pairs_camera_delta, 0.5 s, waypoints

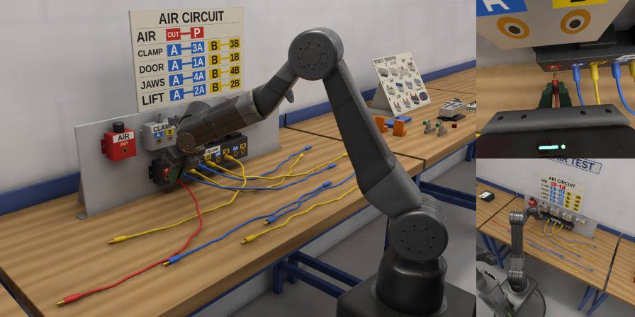R -180 55 1290, -34 70 63, 71 -25 66, 12. Base. Camera 555, -1 -94 -34

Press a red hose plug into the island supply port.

position x=-7 y=-3 z=+6 rotation rx=-0.5 ry=+0.0 rz=+0.2 grip=-12 | base forward=+0 left=+0 turn_left=+0.0
